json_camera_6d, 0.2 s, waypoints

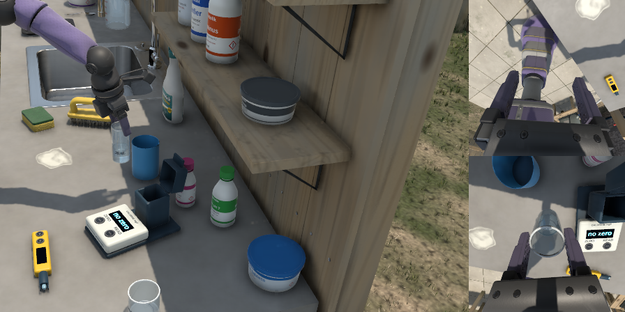R -267 -71 1237, 11 74 67, 64 46 -62, 41. L -620 -256 1269, -9 84 54, 90 30 -32, 68. Camera 826, 9 -84 -54
{"right": {"position": [-0.267, -0.071, 1.237], "rotation": [0.762, -0.495, 0.418, 0.638, 0.461, -0.617], "gripper": 0.041}, "left": {"position": [-0.620, -0.256, 1.269], "rotation": [0.423, -0.455, 0.783, 0.902, 0.296, -0.315], "gripper": 0.068}}

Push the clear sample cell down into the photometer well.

{"right": {"position": [-0.237, -0.050, 1.202], "rotation": [0.778, -0.482, 0.403, 0.617, 0.469, -0.632], "gripper": 0.037}, "left": {"position": [-0.620, -0.256, 1.269], "rotation": [0.423, -0.456, 0.783, 0.902, 0.295, -0.315], "gripper": 0.068}}
